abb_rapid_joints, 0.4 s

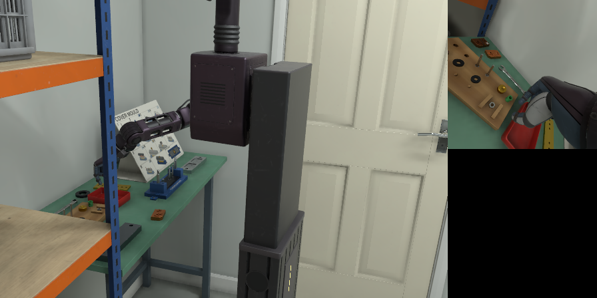R joints 50 37 -78 99 26 -59 56, 512 -78 113, 1 -1 -100, 96 27 0, 9, tips 13 24 105, 13 55 106, 5 37 62, -8 34 55, -18 33 50. Torso joints 798. Base. Camera -370 1015 663, 36 -88 -30, -92 -39 4
MoveAbsJ [49.5,36.8,-77.7,98.9,25.7,-58.7,55.8], vmax, fine, tool0;
g_MoveTo 9.2;
Set_thumb [12.8,23.9,104.6];
Set_index [12.7,54.8,105.5];
Set_middle [5.5,36.6,62.3];
Set_ring [-8.2,33.7,55.3];
Set_little [-18.1,33.1,50.2];
Set_torso [798.3];
Set_base [0.0,0.0,0.0];

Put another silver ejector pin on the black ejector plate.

MoveAbsJ [53.2,21.9,-80.4,86.9,27.9,-57.6,51.3], vmax, fine, tool0;
Set_thumb [12.7,23.2,104.5];
Set_index [12.6,54.6,105.5];
Set_middle [5.4,36.7,61.9];
Set_little [-17.9,33.1,50.3];
Set_base [-0.2,0.1,0.0];
